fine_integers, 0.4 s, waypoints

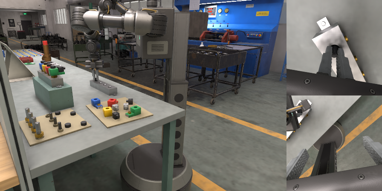R 334 -194 1163, 0 0 -100, 0 -100 0, 110. L 418 -45 908, 0 0 -100, -99 15 0, 11. Base. Camera 269 1306 1253, -12 -94 -33, -99 13 0
33434,-19397,116282,-31388,-4,-29,11000,41777,-4527,90777,-20451,23844,24,1051,0,0,0

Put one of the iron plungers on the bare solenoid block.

33441,-19383,116281,-31390,-4,-30,11000,41782,-4550,90774,-20437,23813,4,2151,-1,0,6
